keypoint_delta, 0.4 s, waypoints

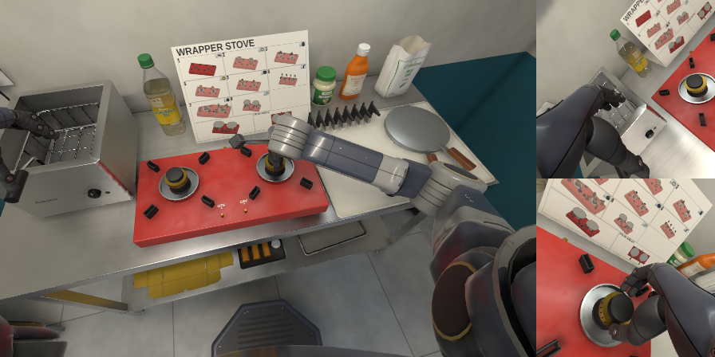R 21 545 421, 0 100 2, -3 -2 100, 52, tips 15 13 125, 24 80 125, 6 80 125, -10 40 66, -21 40 59. L -424 354 270, 0 100 0, -8 0 -100, 96, tips 15 12 123, 21 -106 124, 4 -106 125, -13 -107 122, -28 -104 102. Base. Head -7 57. Camera 666, 0 84 54, 100 0 0

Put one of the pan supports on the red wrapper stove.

R500461500499500496499500505t500500500i500500500m500500500r500500500l500500499 L500500500 B500500500
